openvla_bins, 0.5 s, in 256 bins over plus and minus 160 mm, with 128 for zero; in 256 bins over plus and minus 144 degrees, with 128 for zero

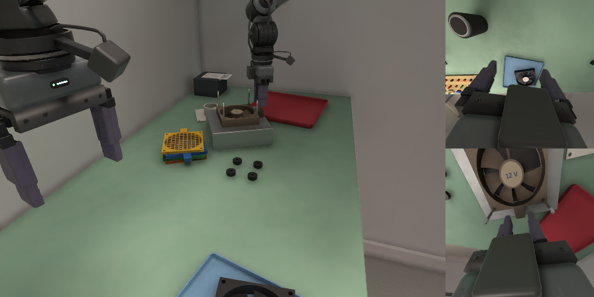R 125 -160 947, 2 87 50, -16 -49 86, 35. L -175 24 336, 2 87 50, 53 -43 73, 94. Base. Camera 453, -2 -87 -50

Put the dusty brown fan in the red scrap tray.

128 145 138 128 128 128 96 128 128 128 128 128 128 255 128 128 128
